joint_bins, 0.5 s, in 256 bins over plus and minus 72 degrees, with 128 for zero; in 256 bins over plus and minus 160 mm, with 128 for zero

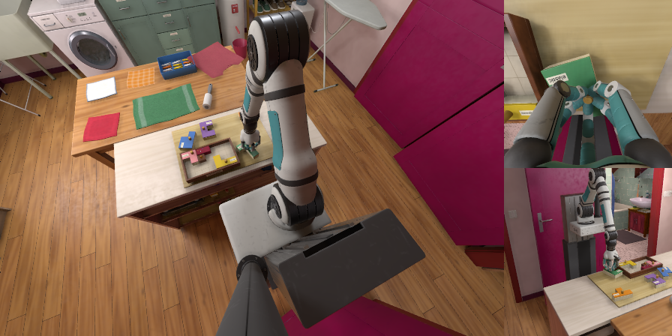R joints 5 35 124 0 21 143, 479 -35 64, 0 0 -100, -85 -53 0, 9, tips 0 -13 144, 12 -5 144, 8 10 144, -7 10 144, -12 -3 144. Torso joints 745. Base. Camera -1 162 869, 40 -17 -90, -40 -92 0

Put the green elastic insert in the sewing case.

124 112 131 128 141 119 25 128 131 125 125 129 125 126 126 125 129 126 125 130 129 125 128 128 128 128
